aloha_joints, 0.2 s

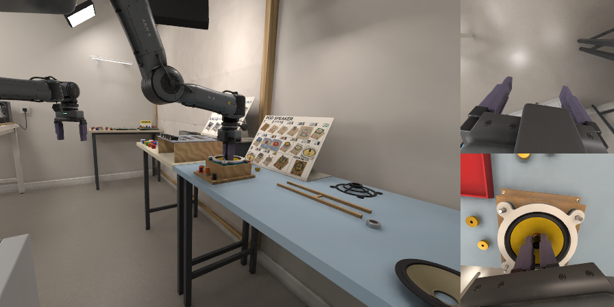R joints 7 13 46 74 -63 -86 -126, 367 -534 876, 0 0 -100, -63 -78 0, 15. L joints 0 0 -11 99 3 -99 8, 428 179 926, 0 0 -100, 0 -100 0, 94. Torso joints 606. Camera -510 -545 1055, 98 0 -18, 1 -100 4
[0.004, 0.008, -0.188, 1.723, 0.057, -1.726, 0.132, 1.00, 0.123, 0.228, 0.803, 1.292, -1.098, -1.494, -2.195, 0.16, 0.606]

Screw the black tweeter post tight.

[0.004, 0.008, -0.188, 1.724, 0.057, -1.727, 0.132, 1.00, 0.115, 0.176, 0.817, 1.343, -0.890, -1.528, -1.945, 0.00, 0.606]
